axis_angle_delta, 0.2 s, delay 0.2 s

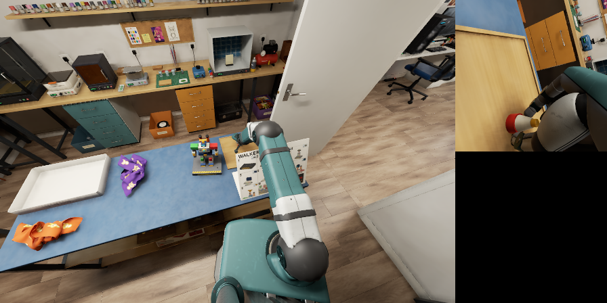R 725 188 836, 27 -29 -92, 72 69 -1, 14, tips 15 26 124, 16 66 126, 6 44 74. Base. Head 7 53. Camera 13 183 1686, 59 8 -80, 13 -99 0

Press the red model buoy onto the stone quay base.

position: 0.0 0.0 0.0; gripper: 0.4; thumb: 0.0 0.5 0.0; index: 0.1 -0.9 0.0; middle: 0.0 0.0 0.0
base: 0.0 0.0 0.0
head: 0.1 0.0
